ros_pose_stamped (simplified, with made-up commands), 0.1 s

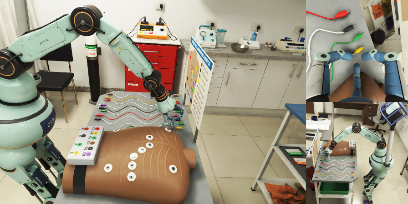R 695 -4 46, 49 4 -87, 51 -82 25, 25, tips 0 -20 133, 18 10 133, -18 10 132. Base. Camera 538 -828 631, 5 86 -50, 100 -2 6
pose: {position: {x: 0.6950, y: -0.0036, z: 0.0462}, orientation: {x: 0.922, y: 0.292, z: 0.247, w: 0.055}}
gripper: {position: 0.0248}
thumb: {thumb_x: 0.0000, thumb_y: -0.0203, thumb_z: 0.1326}
index: {index_x: 0.0176, index_y: 0.0105, index_z: 0.1327}
middle: {middle_x: -0.0179, middle_y: 0.0098, middle_z: 0.1325}
base: {forward: 0.0000, left: 0.0000, turn_left: 0.000}

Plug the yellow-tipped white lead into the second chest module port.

pose: {position: {x: 0.6955, y: -0.0034, z: 0.0413}, orientation: {x: 0.922, y: 0.293, z: 0.248, w: 0.055}}
gripper: {position: 0.0253}
thumb: {thumb_x: 0.0000, thumb_y: -0.0202, thumb_z: 0.1326}
index: {index_x: 0.0178, index_y: 0.0107, index_z: 0.1328}
middle: {middle_x: -0.0180, middle_y: 0.0100, middle_z: 0.1323}
base: {forward: -0.0001, left: 0.0002, turn_left: 0.000}
